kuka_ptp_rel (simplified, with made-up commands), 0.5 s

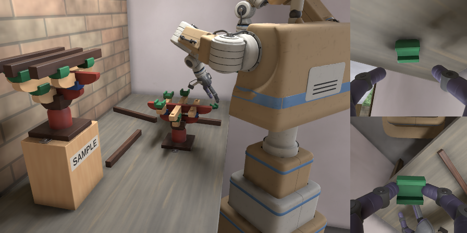R joints 138 -1 -98 105 -68 42 111, 285 -36 243, 0 0 -100, 1 100 0, 27, tips 0 -20 145, 0 23 146. L joints 99 -6 -123 56 -34 39 -22, 459 -48 55, -12 -49 -87, 97 -24 0, 57, tips 0 37 146, 0 -37 146. Torso joints 430. Base. Camera -562 829 487, 78 -50 -37, -53 -85 1

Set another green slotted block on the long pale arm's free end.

R: GRIP(11.6)
R: SET_thumb({thumb_x 0.0, thumb_y -1.5, thumb_z 0.8})
R: SET_index({index_x 0.0, index_y -1.9, index_z -1.4})
L: PTP_REL {A1 -4.63, A2 -1.88, A3 -2.21, A4 -4.56, A5 1.80, A6 -0.14, A7 -1.64}
L: GRIP(41.0)
L: SET_thumb({thumb_x 0.0, thumb_y -3.4, thumb_z 0.1})
L: SET_index({index_x 0.0, index_y 4.1, index_z 0.1})
